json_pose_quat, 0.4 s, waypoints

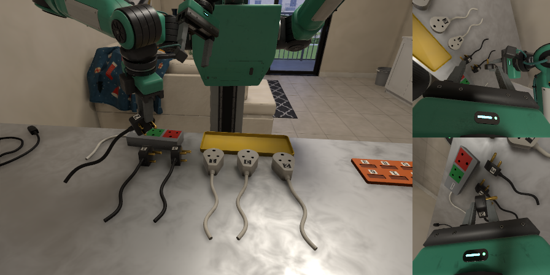R 547 -260 173, -25 -11 -96, 76 60 -27, 25. L 461 -139 294, 60 -14 -79, 50 -71 50, 72. Camera 1086 -104 409, -87 -1 -50, 0 100 -1
{"right": {"position": [0.547, -0.260, 0.173], "rotation": [0.089, -0.436, -0.889, 0.108], "gripper": 0.025}, "left": {"position": [0.461, -0.139, 0.294], "rotation": [0.183, 0.885, 0.336, 0.267], "gripper": 0.072}}

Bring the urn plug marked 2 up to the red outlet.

{"right": {"position": [0.567, -0.206, 0.196], "rotation": [0.160, -0.575, -0.790, 0.141], "gripper": 0.000}, "left": {"position": [0.456, -0.161, 0.279], "rotation": [0.236, 0.800, 0.433, 0.343]}}
